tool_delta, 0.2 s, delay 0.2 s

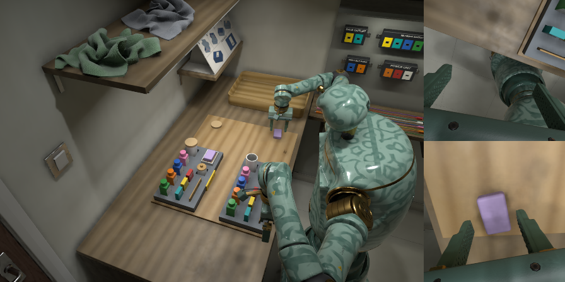R 303 1000 1196, 2 100 1, -98 1 21, 58. L 147 827 543, 0 100 0, 24 0 97, 110. Base. Camera 1058, -2 67 74, 100 3 0

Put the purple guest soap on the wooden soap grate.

R501500522500500500500 L500500500 B500500500
